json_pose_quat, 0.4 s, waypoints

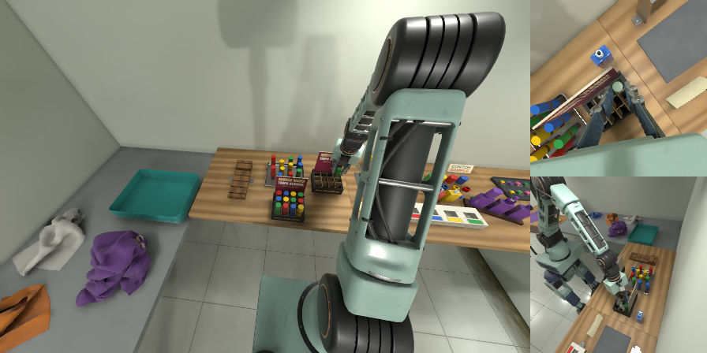R 573 -125 94, 28 -13 -95, -38 -93 2, 26. Base. Camera -3 144 680, 65 7 -76, 11 -99 0
{"arm": {"position": [0.573, -0.125, 0.094], "rotation": [0.040, 0.969, -0.188, 0.153], "gripper": 0.026}, "base": [0.000, 0.000, 0.000]}

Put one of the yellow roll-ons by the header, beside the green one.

{"arm": {"position": [0.567, -0.117, 0.115], "rotation": [0.040, 0.969, -0.188, 0.154]}}
